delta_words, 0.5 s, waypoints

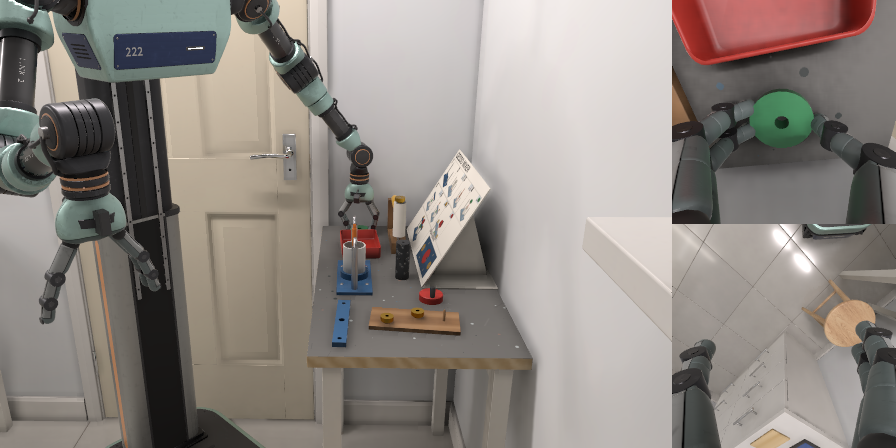R -328 379 759, 0 100 0, 71 0 70, 126, tips 0 -75 146, 12 74 147, -12 74 147. L 71 652 1775, 0 100 0, -98 0 19, 49, tips 0 33 145, 12 -34 146, -12 -33 146. Base. Camera 672, 0 34 94, 100 0 0

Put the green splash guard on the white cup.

R right 0 tipaway 0 L left 1 up 9 near 1 close 15t500490497i500510498m500509498 B500500500
